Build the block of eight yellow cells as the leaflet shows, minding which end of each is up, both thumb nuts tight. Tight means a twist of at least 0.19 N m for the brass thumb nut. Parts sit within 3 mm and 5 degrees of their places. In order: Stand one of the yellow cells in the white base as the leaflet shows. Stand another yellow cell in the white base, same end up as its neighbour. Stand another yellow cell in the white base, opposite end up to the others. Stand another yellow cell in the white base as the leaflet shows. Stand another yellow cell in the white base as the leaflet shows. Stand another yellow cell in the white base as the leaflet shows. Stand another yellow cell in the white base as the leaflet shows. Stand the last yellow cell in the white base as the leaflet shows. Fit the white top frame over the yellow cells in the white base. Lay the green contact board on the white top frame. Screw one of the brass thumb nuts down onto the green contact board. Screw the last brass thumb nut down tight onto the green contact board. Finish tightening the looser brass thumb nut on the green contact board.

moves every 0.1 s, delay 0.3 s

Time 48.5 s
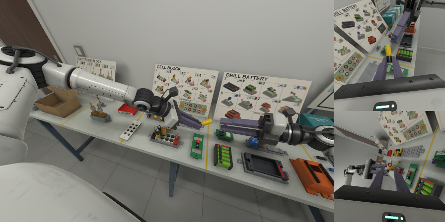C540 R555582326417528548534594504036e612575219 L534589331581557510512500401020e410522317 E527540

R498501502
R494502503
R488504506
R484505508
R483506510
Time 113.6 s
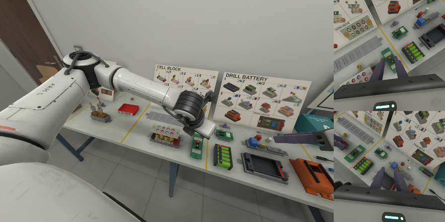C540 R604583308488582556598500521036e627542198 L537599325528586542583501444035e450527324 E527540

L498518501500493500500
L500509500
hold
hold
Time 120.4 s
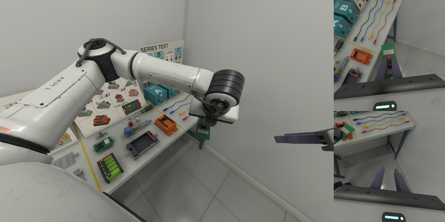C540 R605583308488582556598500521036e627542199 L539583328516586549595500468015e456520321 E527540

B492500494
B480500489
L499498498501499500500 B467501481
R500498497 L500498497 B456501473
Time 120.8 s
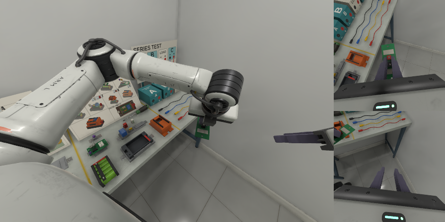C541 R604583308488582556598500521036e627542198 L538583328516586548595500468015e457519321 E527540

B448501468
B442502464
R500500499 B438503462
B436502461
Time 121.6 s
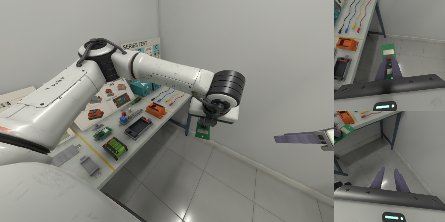C540 R605583308488582556598500521036e627542198 L538583329516586549595500469015e458520322 E527540

B469501480
B480500487
R500501502 L500501502 B492500496
B495500507
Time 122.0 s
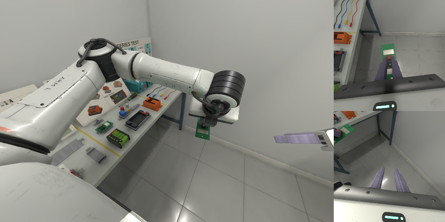C540 R605583308488582556598500521036e627542199 L539583329516585550595500469015e458520323 E527540

R500501502 B488500521
R498500501 L498499500 B477499535
B468499548
B461498558
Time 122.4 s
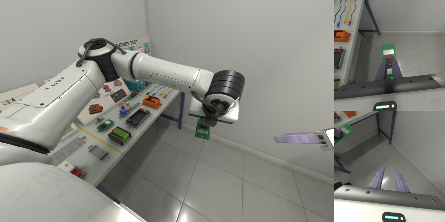C541 R604583308488582556598500521036e627542197 L538584328515586549595500469015e457519321 E527540

L499500500 B456497566
R499499500 B453497570
B452497572
L500500500 B454497570
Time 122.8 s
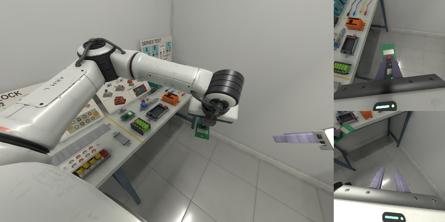C541 R604583309488582556598500521036e627542198 L538583329516586549595500469015e457519322 E527540

B458497565
B463498558
B469499548
R501501500 L501500500 B477499535
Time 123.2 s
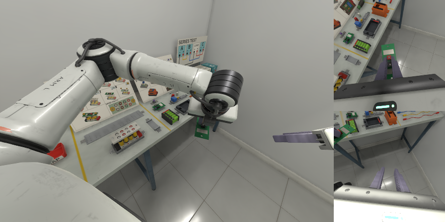C540 R604583309488582556598500521036e628542198 L538583329516586549595500469015e461520325 E527540

B487499520
R502501500
R502501500 L502501500
hold
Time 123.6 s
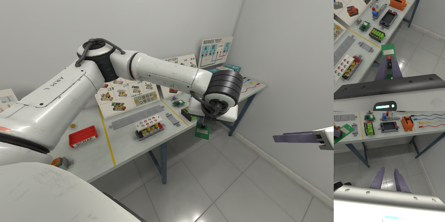C540 R604583309489582556598499521036e628542199 L538583329516586549595500469015e459520323 E527540

hold
L500499500
hold
hold
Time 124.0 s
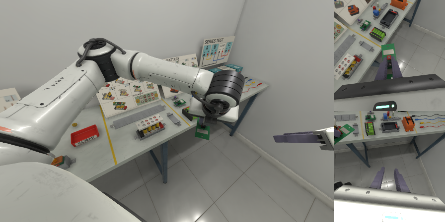C540 R604583308488582556598500521036e627542198 L538583328516586549595500469015e458519322 E527540

hold
L500500500500501500500
L500500500500503500500
L498500501500507500500
L493501503500509500500
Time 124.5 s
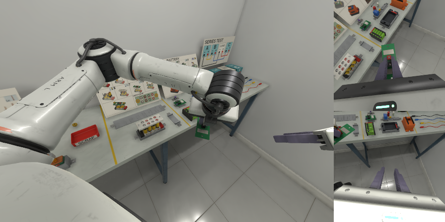C540 R604583308488582556598500521036e627542198 L538583329516586549595500469015e458519322 E527540

L482503509500511500500
L470505515500512500500
L460507520499512500500
L453508523499512500500
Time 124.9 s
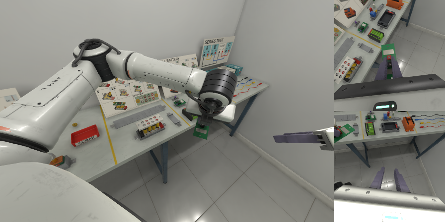C540 R604583308488582556598500521036e627542198 L537583329520586548592500461015e453520323 E527540

L450508525500513500500e430510486
L450508525500513501500
L450507524500512501500
L450507525500512500500
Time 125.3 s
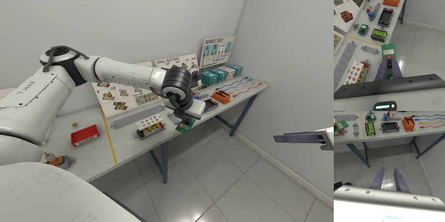C540 R604583308488582556598500521036e627542198 L518587339530586542582500442015e420526321 E527540

L450508525500512500500
L450508525500512501500
L452508523501512501500
L457508521501511500500
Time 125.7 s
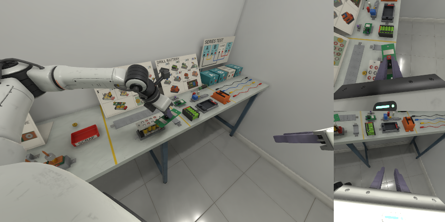C540 R604583308488582556598500521036e627542198 L499590348536586536571500429015e400530312 E527540

L467509516500508500500
L478510510500505501500
L490508505501503501500
L497505502
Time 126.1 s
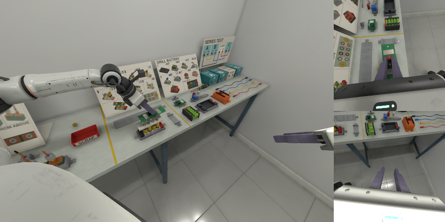C540 R604583308488582556598500521036e627542198 L478593358542586530558500418015e385534300 E527540

L500503500
hold
hold
hold
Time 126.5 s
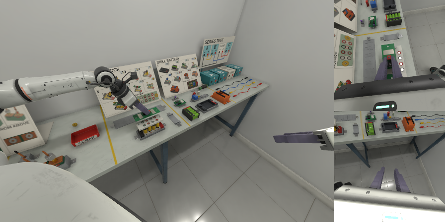C540 R604583308488582556598500521036e627542198 L472596361544586528553500415015e383535297 E527540

hold
L502499497
L504499493
L507500488
L510501484
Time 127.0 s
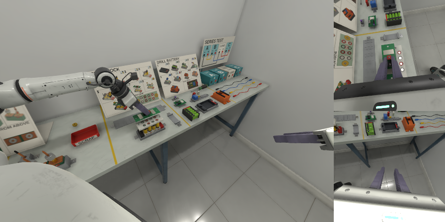C540 R604583308488582556598500521036e627542198 L472597361543586528553500415015e383536297 E527540

L508504486499501500500
L505507491
L503508496
L501506499
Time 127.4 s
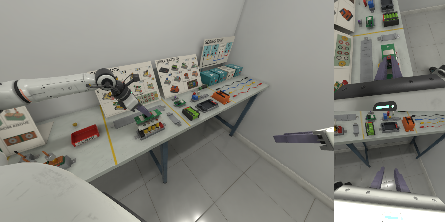C540 R604583308488582556598500521036e627542198 L476597356543586528553501415015e383536297 E527540

L500503500
hold
hold
L499500501
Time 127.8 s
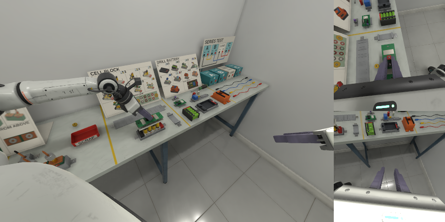C540 R604583308488582556598500521036e627542198 L477600354544586527553500415015e383536297 E527540

L499501501
L500505500
L500508500
L500507500
L500505500
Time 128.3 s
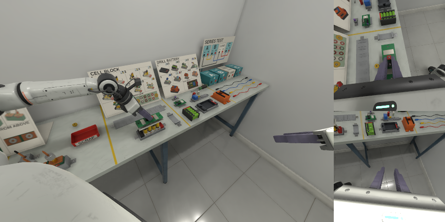C540 R604583308488582556598500521036e627542198 L477601354544586527553500415015e383536297 E527540

L500503500
hold
hold
L500501500500500500515
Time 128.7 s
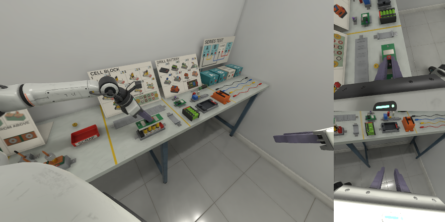C540 R604583308488582556598500521036e627542198 L477603354544586527553500415015e383537298 E527540

hold
hold
hold
hold
hold
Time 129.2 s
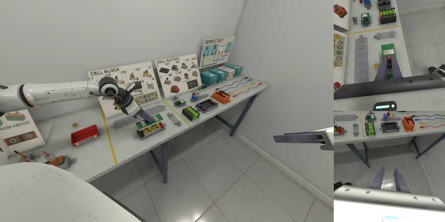C540 R604583309488582556598500521036e627542199 L477603354544586527553500415021e383537298 E527540

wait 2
L500497500
L500494500
L500490500
L500487500499499500500
Re501500500 L498488500496494501500e503493504
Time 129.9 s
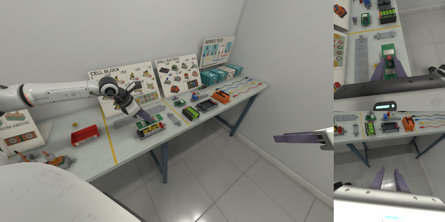C540 R604583308488582556598500521036e627542198 L477603354544586527553500415030e383537298 E527540

L497492502491487503503
L493496508485478505500
L489501512480470507504
L486502517479465509500
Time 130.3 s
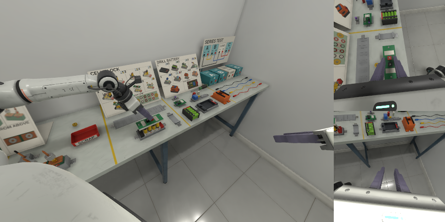C540 R604583308488582556598500521036e627542199 L476597355540588525561495421030e385534299 E527540

L484503521481464511503
L483509523484464513500
L483518522487466513500
L487529517491475510500
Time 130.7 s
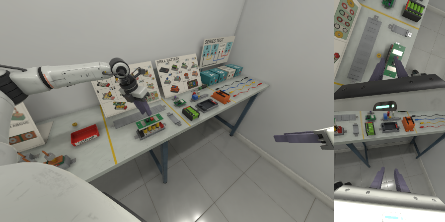C540 R604582308488582556598500521036e627542198 L470598362518598511592487463037e397530310 E527540

L491536511496485506500
L495531506499493503500
L498521502
L500510500
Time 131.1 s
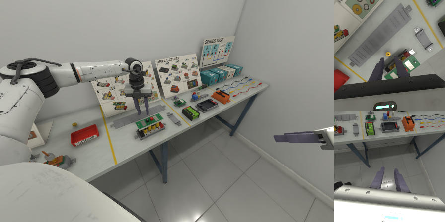C540 R604582308488582556598500521036e627542198 L464609369501600500600499502037e410532318 E527540

L500503500
hold
hold
L500502500
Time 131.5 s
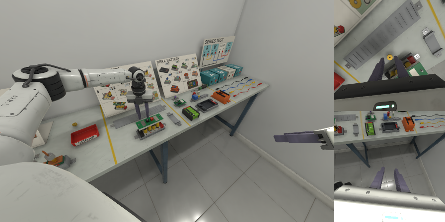C540 R604582308488582556598500521036e627542198 L464615370500600500600500503037e411534318 E527540

L500505500
L500510500
L501514500
L501516499
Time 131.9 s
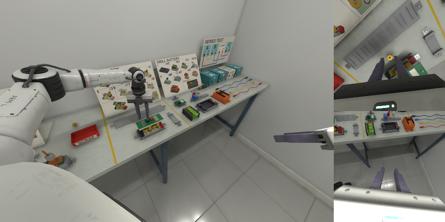C540 R604582308488582556598500521036e627542198 L464615370500600500600500503037e411534318 E527540

L501515499
L501511499
L501507500
hold
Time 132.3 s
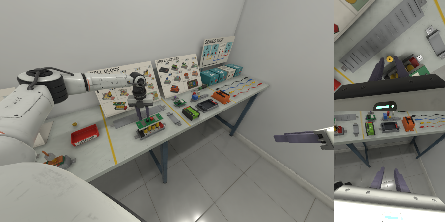C540 R604582308488582556598500521036e627542198 L464622369500600500600500503037e411536319 E527540

hold
L500500500500500500463
hold
hold
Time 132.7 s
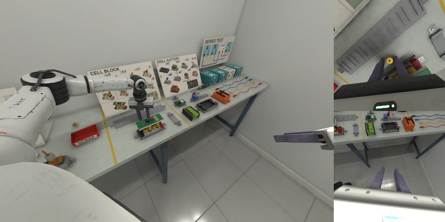C540 R604582308488582556598500521036e627542198 L465624369500600500600500503037e412538319 E527540

hold
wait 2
L500494500
L500486500
L500474500e497487498
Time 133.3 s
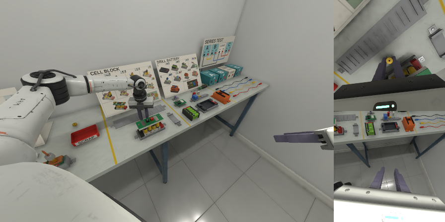C540 R604582308488582556598500521036e627542198 L464624369500600500600500503023e412538319 E527540

L500464499
L500457500
L500455500
L500457500
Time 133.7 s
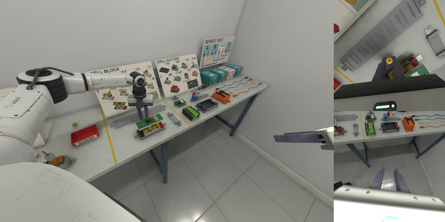C540 R604583308488582556598500521036e627542198 L465616369501600500600499503023e410533318 E527540

L501464499500498501500
L505476498500490501500
L510487497500480500500
L516495496500468500500
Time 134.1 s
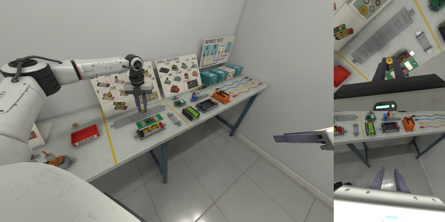C540 R604583308488582556598500521036e627542198 L465599369501600500600499503023e410529317 E527540

L521499494499458500500e512494504
L524500493500454500500e513493504
L523500493500452500500
L523500493500452500500
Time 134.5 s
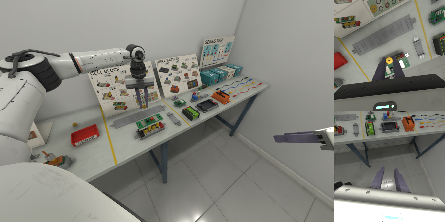C540 R604583308488582556598500521036e627542198 L470592367500600500592500540023e414525319 E527540

L524500493500452500500
L523500493500453499500
L521500493500456499500
L515500495500467500500
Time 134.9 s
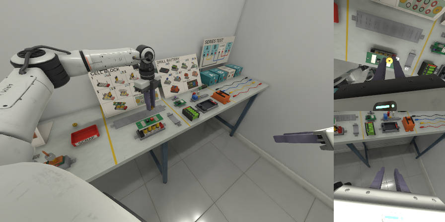C540 R604583308488582556598500521036e627542198 L480592364500600500543500590023e420524321 E527540

L510500497500479500500
L505500499500489500500
hold
hold
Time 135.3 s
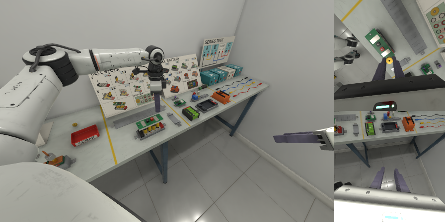C540 R604583308488582556598500521036e627542198 L488593362500600500487500599023e425523322 E527540

hold
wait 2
L500501500500499500500
L499506500e500499500
L499511500
